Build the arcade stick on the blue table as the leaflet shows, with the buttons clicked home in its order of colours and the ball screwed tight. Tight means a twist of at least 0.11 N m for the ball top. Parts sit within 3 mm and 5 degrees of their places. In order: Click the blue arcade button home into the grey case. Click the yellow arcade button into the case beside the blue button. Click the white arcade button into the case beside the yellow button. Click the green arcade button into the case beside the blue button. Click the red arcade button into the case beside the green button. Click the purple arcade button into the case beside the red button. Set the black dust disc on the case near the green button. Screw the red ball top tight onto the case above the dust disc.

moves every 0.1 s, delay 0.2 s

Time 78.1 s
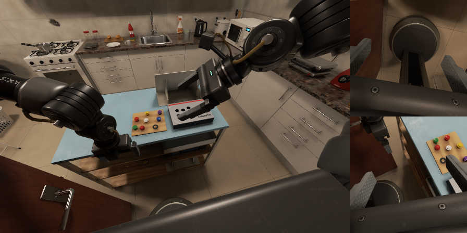C548 R504559316428568510501488599110e615512318 L447619297500600500597500523110e392524300

hold
B504500500
B515500500
B530500500
B543500500
B553500500
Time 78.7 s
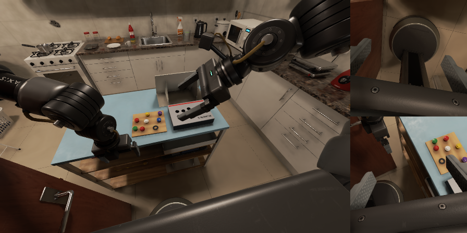C548 R504558316428568510501487599110e615512321 L447618298500600501597500523110e392525303

B558500500
B558500500
B553500500
B547500500
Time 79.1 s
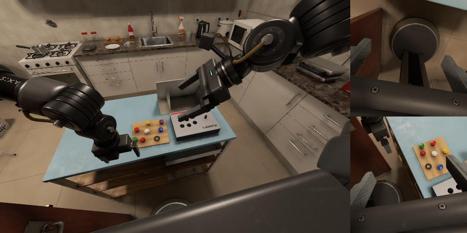C548 R504559316428569509501488599110e616512317 L447619296500600500597500523110e392524298

B534500499
B519500499
hold
hold
